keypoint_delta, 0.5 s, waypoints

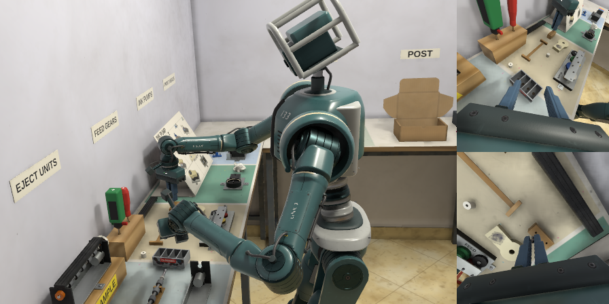R -253 712 1592, 0 100 0, -79 0 61, 8. L -193 645 1189, -24 63 74, 95 -1 32, 49. Base. Camera 780, -2 32 95, 100 6 0

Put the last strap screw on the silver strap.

R610485334499499512504499490 L500500500 B500500500
